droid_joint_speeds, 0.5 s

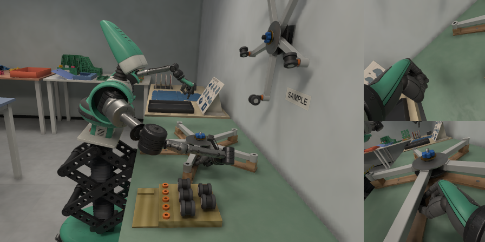R joints 80 52 -81 66 138 -92 -46, 463 -234 24, -71 26 -65, 34 94 0, 8, tips 16 29 124, 16 61 125, 7 44 69, -9 40 61, -21 40 55. L joints 88 95 -59 116 89 -69 17, 481 398 206, 0 0 -100, -99 10 0, 0, tips 21 -44 80, 18 -48 125, 6 -44 74, -10 -40 66, -22 -39 60. Torso joints 171. Base. Camera 280 -1312 590, 9 95 -31, 100 -8 6

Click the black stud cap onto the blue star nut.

[0.03, -0.04, 0.01, -0.08, 0.00, -0.05, 0.00, 1.00, 0.000, -0.008, 0.003, -0.003, 0.010, 0.004, 0.000, 0.000, -0.005, -0.002, 0.004, -0.004, 0.000, 0.001, -0.003, 0.00, 0.00, 0.00, 0.00, 0.00, 0.00, 0.00, 1.00, 0.000, 0.000, 0.000, 0.000, 0.000, 0.000, 0.000, 0.000, 0.000, 0.000, 0.000, 0.000, 0.000, 0.000, 0.000, 0.000, 0.000, 0.000, 0.000]
